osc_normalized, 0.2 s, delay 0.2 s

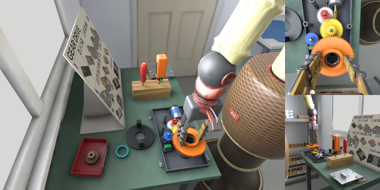R 451 102 112, 0 0 -100, -100 4 0, 56. Base. Camera 685 394 617, -15 -71 -69, -98 19 2

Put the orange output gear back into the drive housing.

[-0.003, -0.006, -0.050, 0.000, 0.000, 0.000, 0.31, 0.000, 0.000, 0.000]
